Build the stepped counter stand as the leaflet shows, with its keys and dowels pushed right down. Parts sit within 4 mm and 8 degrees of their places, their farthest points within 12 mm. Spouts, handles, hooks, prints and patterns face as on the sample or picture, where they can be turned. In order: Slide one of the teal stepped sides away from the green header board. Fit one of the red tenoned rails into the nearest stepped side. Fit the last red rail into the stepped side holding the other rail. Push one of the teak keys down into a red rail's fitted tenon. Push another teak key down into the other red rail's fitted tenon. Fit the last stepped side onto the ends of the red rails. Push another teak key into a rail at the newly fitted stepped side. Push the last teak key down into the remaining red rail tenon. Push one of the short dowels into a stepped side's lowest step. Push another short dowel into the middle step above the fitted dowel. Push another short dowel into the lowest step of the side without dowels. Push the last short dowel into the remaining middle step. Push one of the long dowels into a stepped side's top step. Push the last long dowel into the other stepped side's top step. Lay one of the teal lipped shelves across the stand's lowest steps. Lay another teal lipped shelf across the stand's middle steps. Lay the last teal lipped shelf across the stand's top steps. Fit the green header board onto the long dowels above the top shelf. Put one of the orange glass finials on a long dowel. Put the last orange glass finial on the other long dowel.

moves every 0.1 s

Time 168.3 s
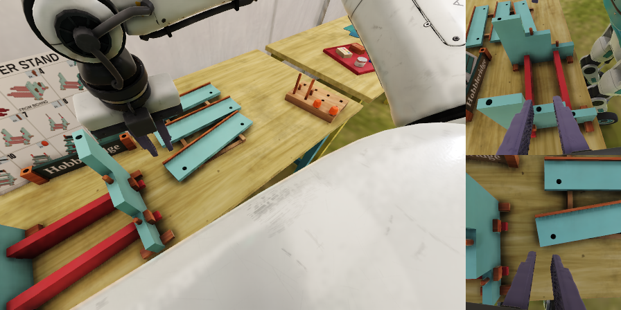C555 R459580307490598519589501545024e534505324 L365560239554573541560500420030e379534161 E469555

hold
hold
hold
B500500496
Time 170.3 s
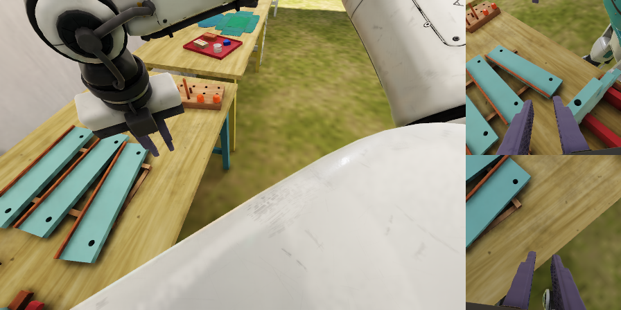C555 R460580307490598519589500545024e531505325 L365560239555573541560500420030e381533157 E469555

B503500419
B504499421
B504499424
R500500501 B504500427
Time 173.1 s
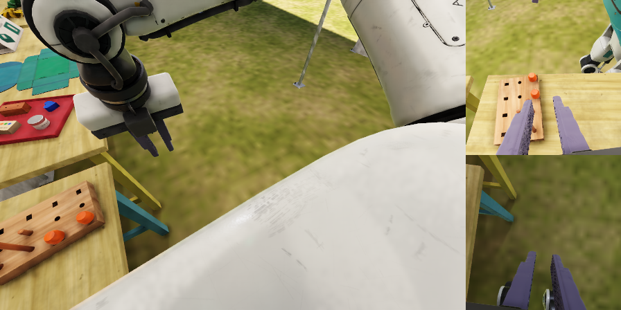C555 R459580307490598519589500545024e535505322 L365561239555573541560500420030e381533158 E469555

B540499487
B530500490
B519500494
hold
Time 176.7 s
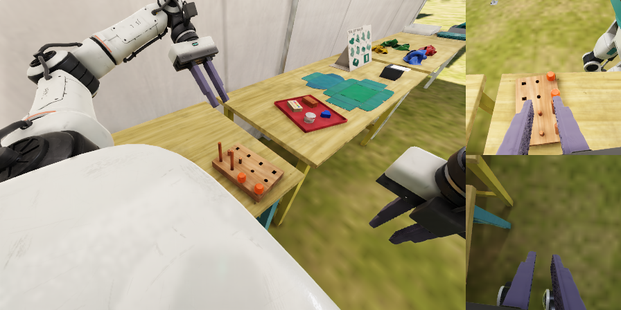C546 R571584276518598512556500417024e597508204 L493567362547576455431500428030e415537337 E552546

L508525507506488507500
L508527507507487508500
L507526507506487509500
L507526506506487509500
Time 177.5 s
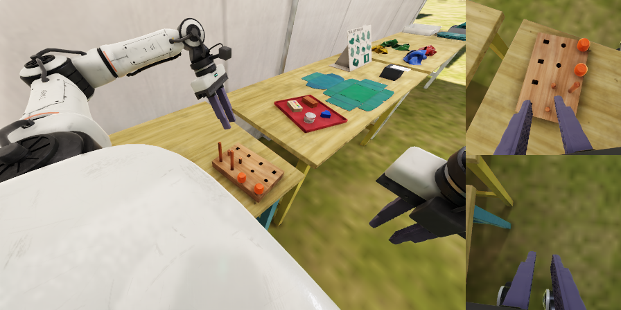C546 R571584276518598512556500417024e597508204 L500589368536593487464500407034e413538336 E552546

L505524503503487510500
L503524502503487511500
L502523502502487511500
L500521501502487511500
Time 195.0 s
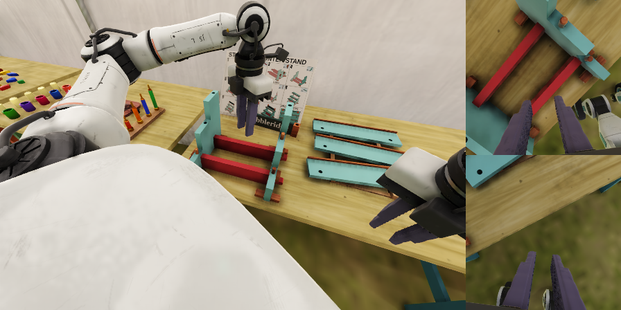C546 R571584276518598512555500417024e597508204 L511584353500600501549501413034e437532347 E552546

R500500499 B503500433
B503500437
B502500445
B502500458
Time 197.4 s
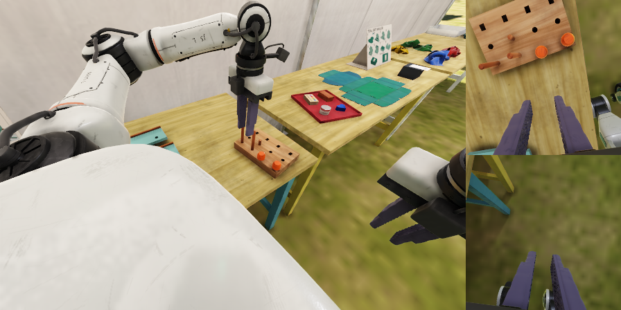C546 R571584276518598512556500417024e597508204 L511584353499600501549501413034e438532347 E552546

R499500500 B531499468
B522500477
L498499499 B512500487
R498499501 L497500500
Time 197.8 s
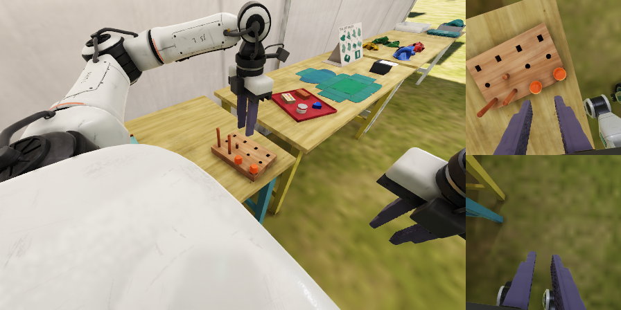C546 R571584276518598512556500417024e597508204 L510584353499600501549501413034e437532347 E552546

hold
hold
hold
L501500500
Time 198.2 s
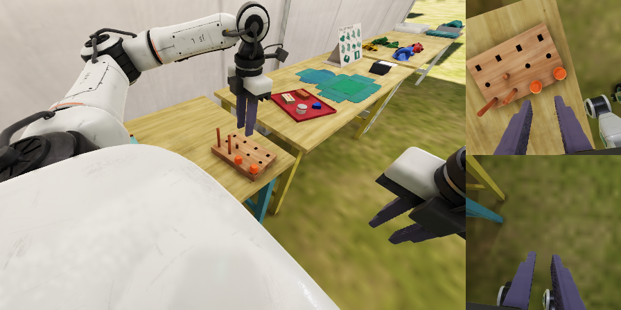C546 R571584276518598512556500417024e597508204 L510584353500600501549501413034e437533347 E552546

hold
hold
hold
L500506507
L499513515500501500500
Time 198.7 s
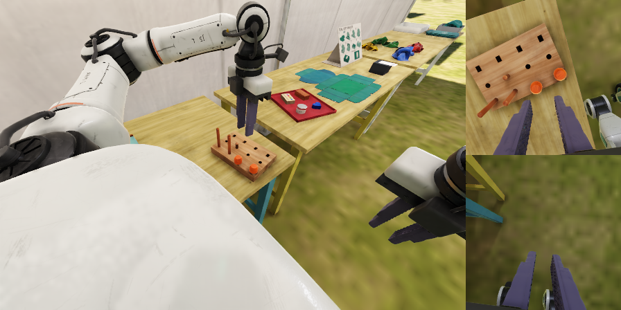C546 R571584276518598512556500417024e597508204 L510585354500600501549501413034e437533347 E552546

L498522524
L497528530500501500500
L497531533500502500500
L496532532501502500500
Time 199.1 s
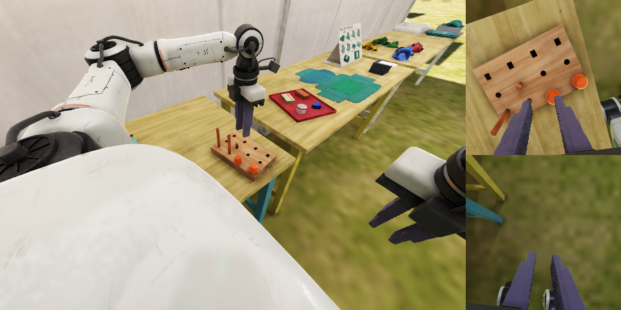C546 R571584276518598512556500417024e597508204 L510596366499600500547500412034e438536347 E552546

L494533529501502500500
L492532525
L492526519501501500500
L494518513
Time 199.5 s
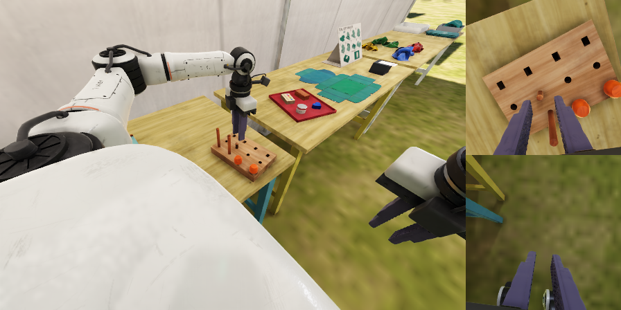C546 R571584276518598512556500417024e597508204 L507610377499600501545501411034e438539347 E552546

L497509507
hold
L500500500
hold
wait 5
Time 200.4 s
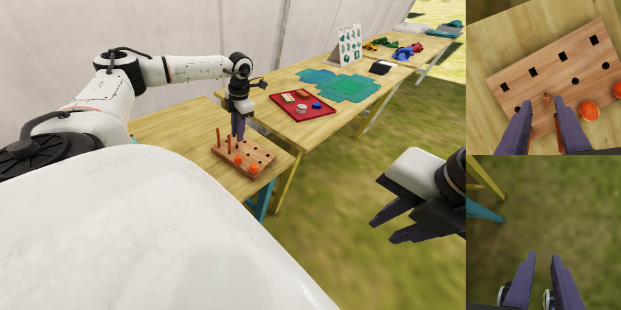C546 R571584276518598512556500417024e597508204 L506612379499600501545502411034e438540347 E552546

L499506498
L499513497
L499520498
L500523498
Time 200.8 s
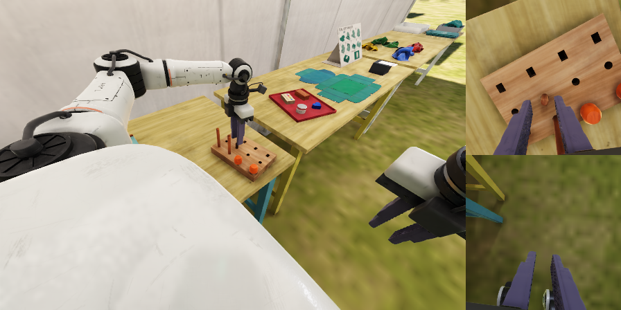C546 R571584276518598512556500417024e597508204 L506617378499600501545502411034e438541347 E552546

L500520499
L500514500
L500507500
L500502500
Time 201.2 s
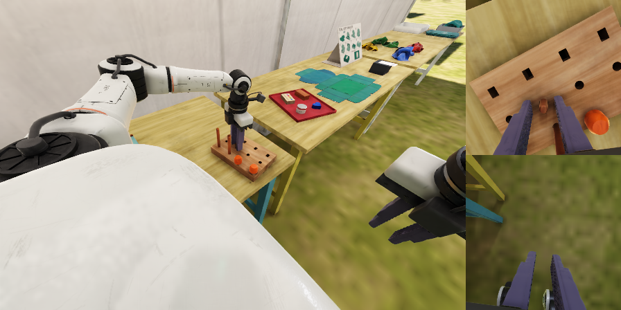C546 R571584276518598512556500417024e597508204 L506624378499600501545501411034e438543347 E552546

hold
L500500500500501500466
hold
hold
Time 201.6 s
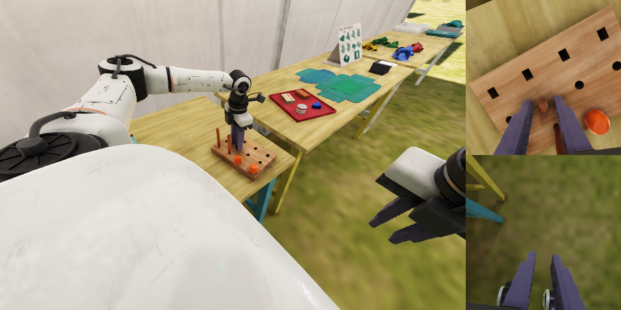C546 R571584276518598512556500417024e597508204 L506624378499600501544501410034e438543347 E552546

hold
hold
hold
hold
hold
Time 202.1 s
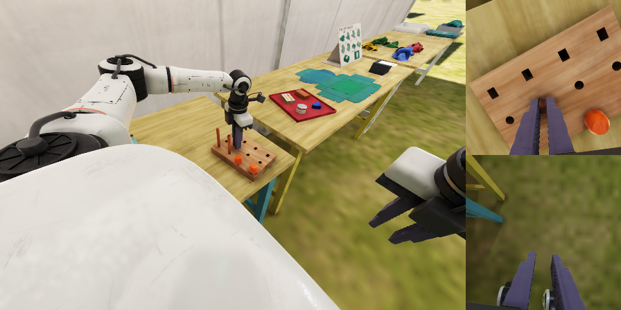C546 R571584276518598512556500417024e597508204 L506624378499600501544501410010e438543347 E552546

L500489500
L501478500
L505468496500499500500e499489501
L508462489500498500500
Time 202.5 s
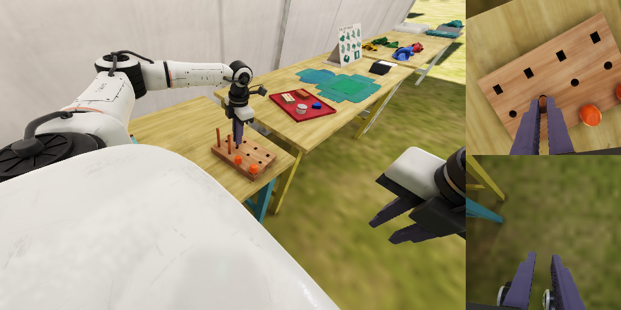C546 R571584276518598512556500417024e597508204 L507615377500600501545501411010e438540347 E552546

L508458482499497500500
L505458476499497500500
L498460471499498500500
L491462467500498500500
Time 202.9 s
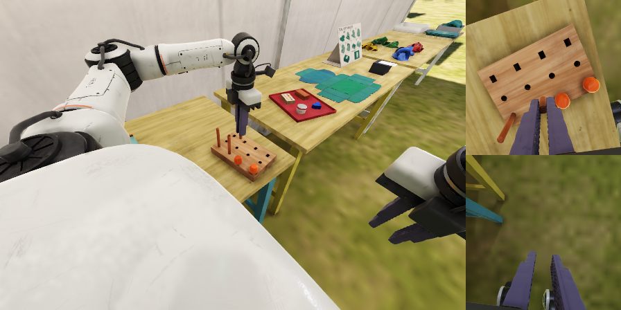C546 R571584276518598512556500417024e597508204 L508597367500600501548501412010e436536347 E552546

L487465465499498500500
L484468463499498501500
L483470462499498501500
L483473464
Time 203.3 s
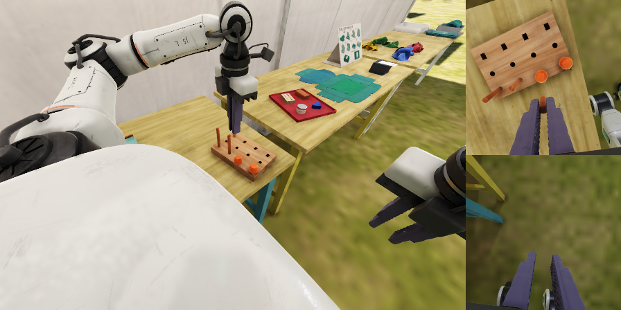C546 R571584276518598512556500417024e597508204 L501582352500600502551502414010e429534344 E552546

L486478471
L490485479
L495492489
hold
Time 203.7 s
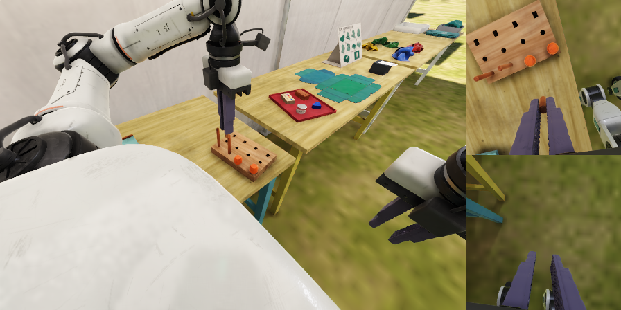C546 R571584276518598512556500417024e597508204 L496575342500600501551501414010e426534343 E552546

hold
hold
hold
hold
B497500503
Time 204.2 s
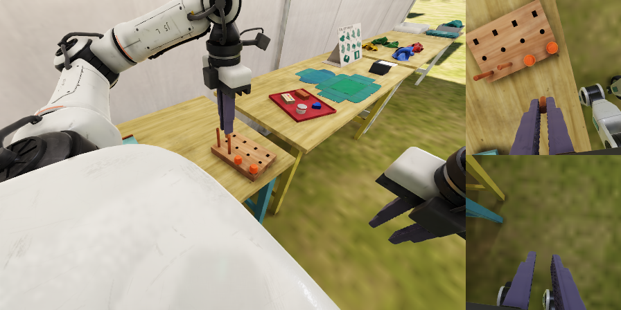C546 R571584276518598512556500417024e597508204 L496575342500600501551501414010e426534343 E552546

B491500512
B482500526
R498499500 B472499539
B463498551
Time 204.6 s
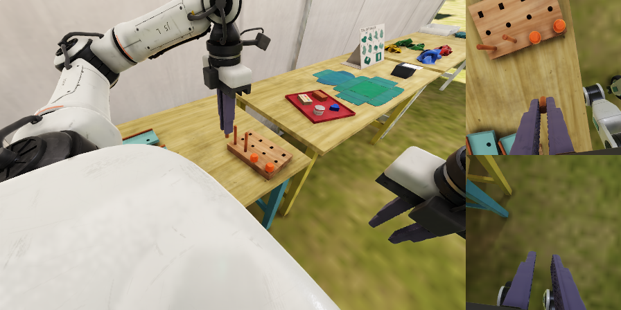C546 R571584276518598512556500417024e598508203 L496575342499600501551501414010e430533345 E552546

L498500499 B456498560
B451497567
R499500500 L498500500500499500500 B448496572
R499500500 B447496574
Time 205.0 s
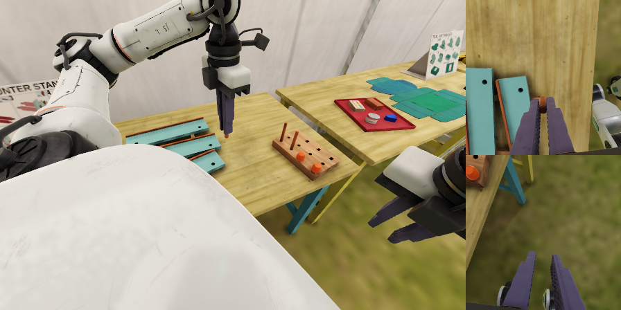C546 R571584276518598512556500417024e599508203 L496575342500600501552501415010e432534346 E552546

L500499499 B448497573
B450497570
B454497565
B460497557
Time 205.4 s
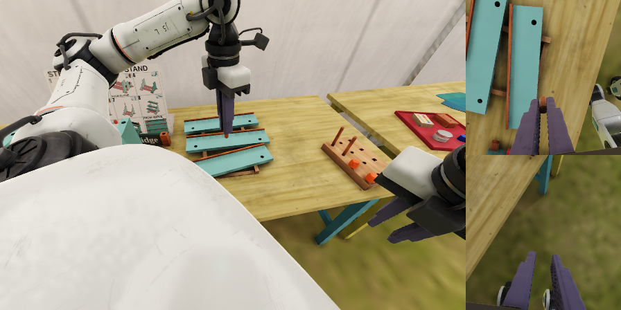C546 R571584277518598512555500417024e599508204 L496575342500600501552501415010e431534345 E552546

B467498546
R502500500 B475499534
L502500501 B484500522
B494500510
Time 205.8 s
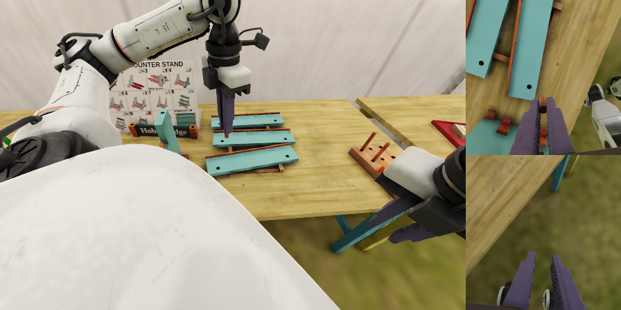C546 R571584277518598512556500417024e598508205 L496575343500600501552501415010e427534343 E552546

R502501500 L503501500500501501500 B500500507
B501500514
B500500525
L497500500 B499500536
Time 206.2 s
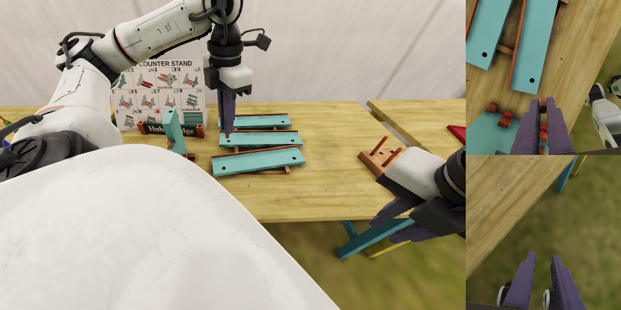C546 R571584276518598512556500417024e597508203 L497575342499600501551501414010e428533344 E552546

B499500547
R499500501 B499500555
B499500562
B499500568
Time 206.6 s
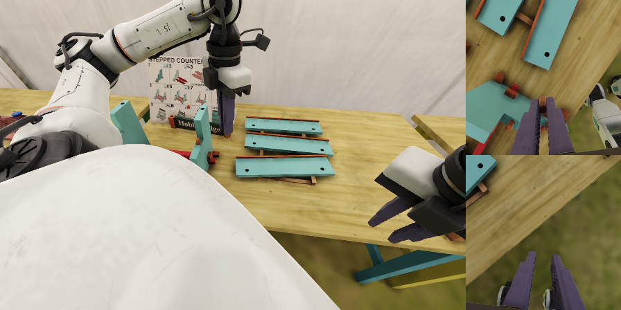C546 R571584277518598512556500417024e597508202 L496575342499600501551501414010e430534345 E552546

R500500500 L499499500500499500500 B499500573
B499500576
B499500578
B499500578
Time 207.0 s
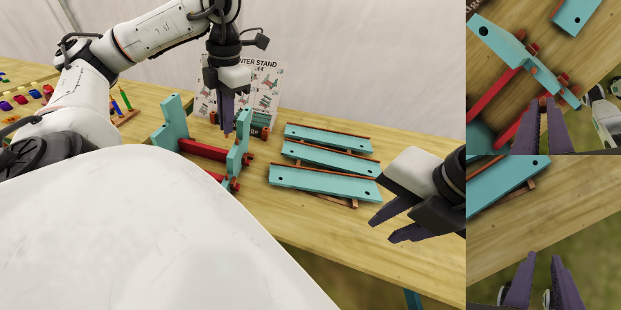C546 R571584277518598512556500417024e597508201 L496575342499600501552501415010e430534345 E552546

B500500576
B500500573
B499500569
B499500563
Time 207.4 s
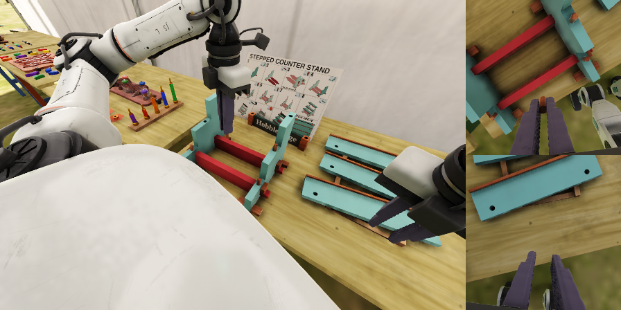C546 R571584277518598512555500417024e597508202 L496575342499600501552501415010e429534344 E552546

L500500500 B499500555
B500500547
B500500538
B500500528
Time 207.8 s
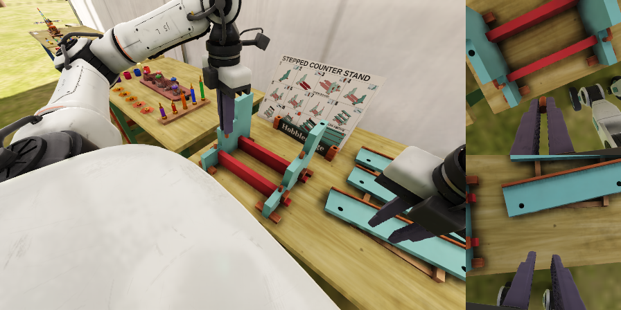C546 R571584277518598512556500417024e597508203 L496575342499600501552501415010e427534343 E552546

B500500518
R501500499 L502500500500501500500
L502500500
hold
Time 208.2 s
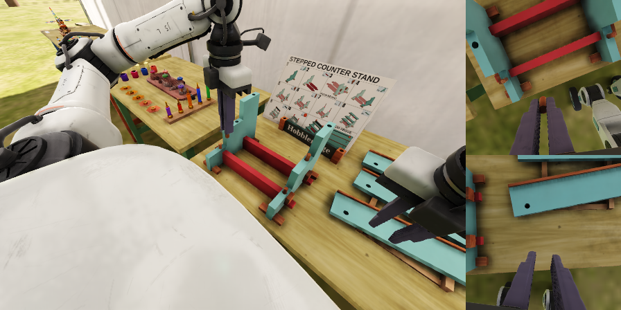C546 R571584276518598512555500417024e597508205 L497575342499600501551501414010e426534343 E552546

hold
hold
E492499
E470498
E437497
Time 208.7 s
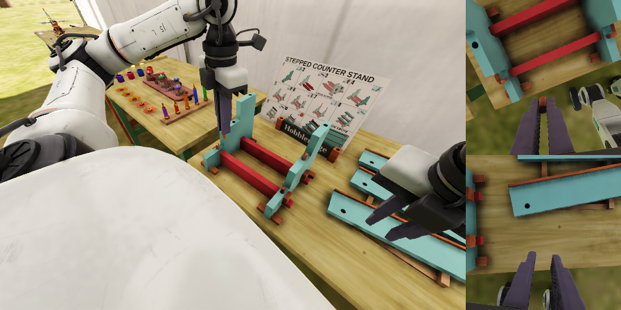C546 R569584279517598513559500419024e598509208 L492575342499600501554501416010e422534340 E549546

E405495
E382494
E373494
E380495
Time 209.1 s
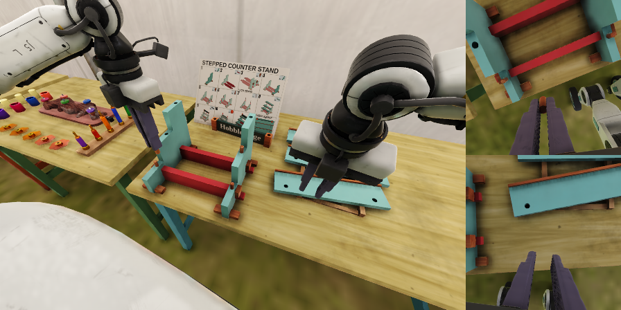C544 R539584305510598519588500453024e596509254 L442576327499600501586501449010e380534295 E523544

E403496
E437497
hold
hold
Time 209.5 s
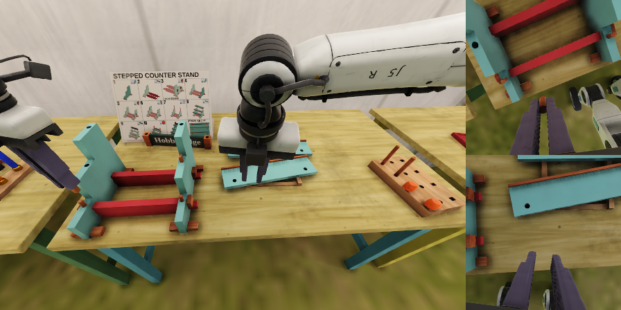C543 R511585313503598521599500485024e582509285 L412576303499600500598501480010e365534251 E504544

hold
hold
hold
hold
L494503508
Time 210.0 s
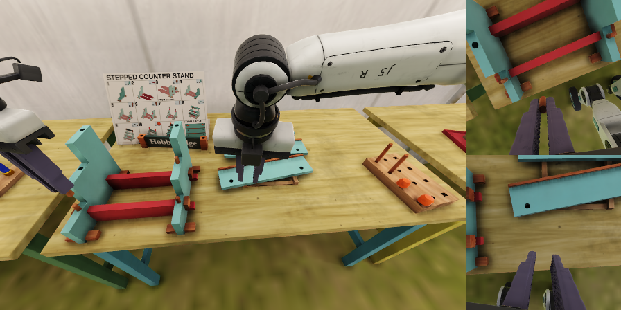C543 R510585314503598521599500487024e581509286 L411576302499600500598501482010e364534249 E503543

L486506516500499500500
L479509525500498500500
L474511533500498500500
L471512536501497500500
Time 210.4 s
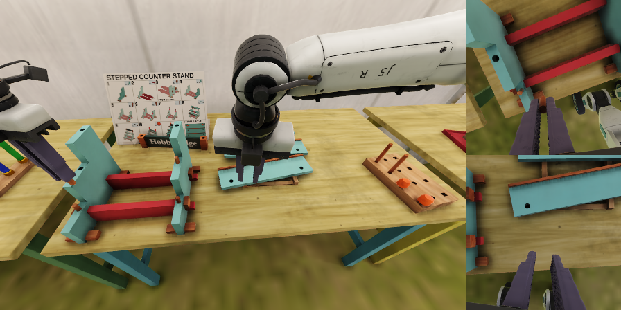C543 R510585314503598521599500487024e581509286 L401580314500600499599500485010e365535252 E503543

L469512536501497501500
L470512536501498501500
L472511534501498501500
L477509528501498501500
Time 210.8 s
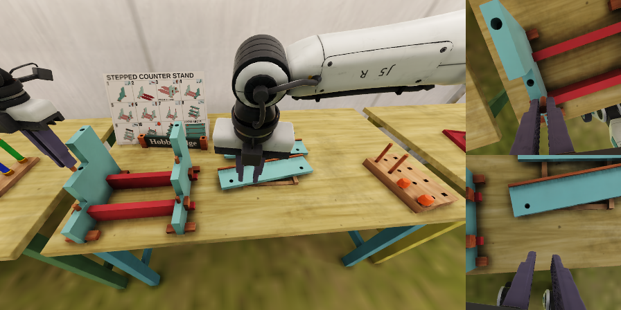C543 R510585314503598521599500487024e581509286 L389586329499600499599501488010e368536259 E503543

L484506519
L492503510
hold
hold
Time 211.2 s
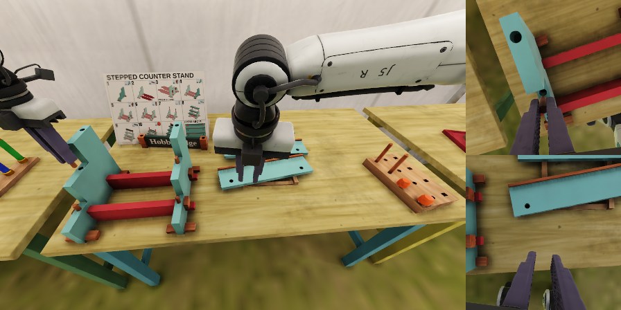C543 R510585314503598521599500487024e581509286 L386587333499600500599501489010e369536262 E503543

hold
L500504504
L500509507
L500513506
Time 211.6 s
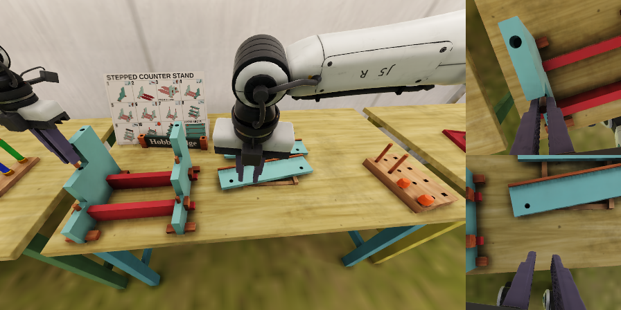C543 R510585314503598521599500487024e581509286 L386589335499600500599501489010e370536263 E503543

L500513502
L500513500
L499515500501499500500
L498517500
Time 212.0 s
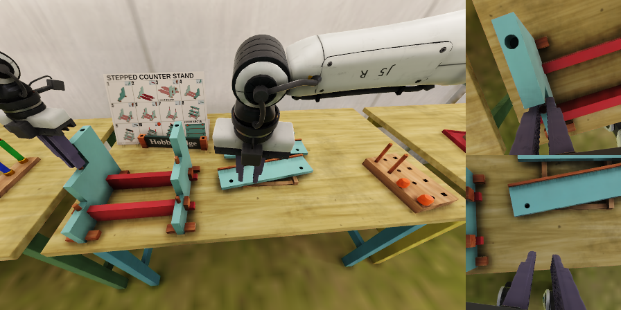C543 R510585314503598521599500487024e581509286 L386594335499600501599501490010e369538263 E503543

L498517500
L498512500
hold
hold
L499504500
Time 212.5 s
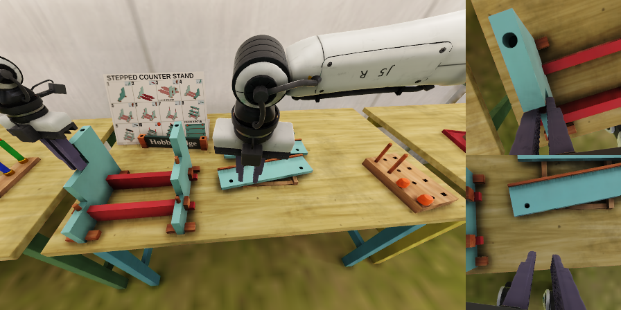C543 R510585314503598521599500487024e581509286 L386596335499600501599501490010e369538262 E503543

L499500500499500500513
L499499500
hold
hold
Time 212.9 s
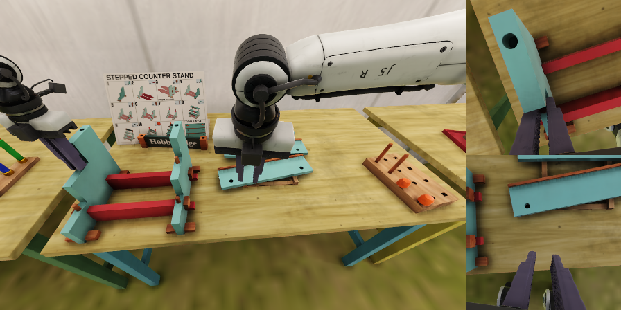C543 R510585314503598521599500487024e581509286 L386596335499600500599501489014e369538262 E503543

hold
hold
hold
hold
R511502503502499500511 L501488500e501493501
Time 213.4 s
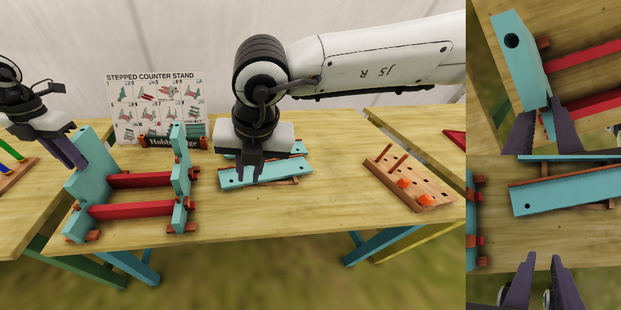C543 R510585314503598522599500487024e581509286 L386595335499600500599501490023e370538262 E503543

R524503506505498499500 L502476499
R537504508507498499500 L510471495
R545505510508498499500 L519473490
R550505512508498499500 L529473484
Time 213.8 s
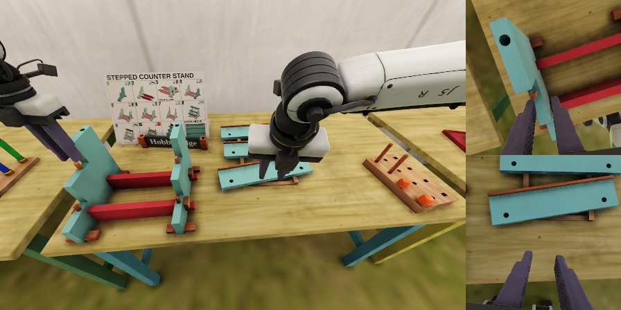C543 R527587318503595532600500490035e595511280 L392583332499600500599501490023e370535262 E503543

R551505512508498500500 L537471479
R550505512507498500500 L540471477
R550506512506498499500e539513468 L539473477
R550506512506498499500e536513465 L531478481
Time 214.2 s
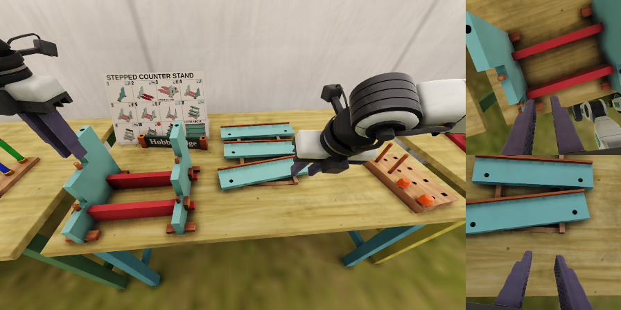C543 R550589323502591542600501494035e614517267 L408571322499600501599502490023e370532263 E503543

R550506512506498499500 L522484486
R550506511505498499500 L512491493
R550508511505499499500 L504498498
R549508511505499499500
